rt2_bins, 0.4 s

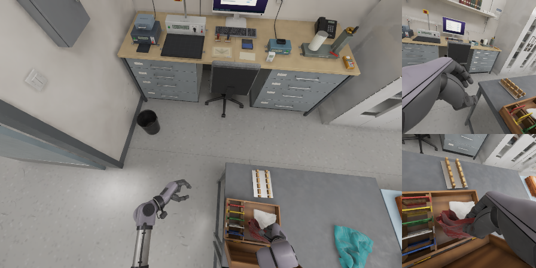R 82 -312 969, -19 26 -95, 57 -76 -32, 1, tips 13 36 125, 21 51 126, 5 52 125, -12 43 56, -28 41 51. L 279 64 1037, -7 -74 -67, -98 17 -9, 29, tips 15 -25 124, 22 -69 125, 5 -68 125, -11 -40 66, -27 -38 60. Base. Camera 220 -2 1865, 41 -1 -91, -3 -100 0

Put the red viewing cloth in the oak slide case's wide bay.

0 138 115 116 135 132 128 255 128 128 128 128 128 128 128 128 128 128 128 128 128 128 128 128 128 128 128 128 128 178 128 128 128 128 128 128 128 128 128 128 128 128 128 128 128 128 128 128
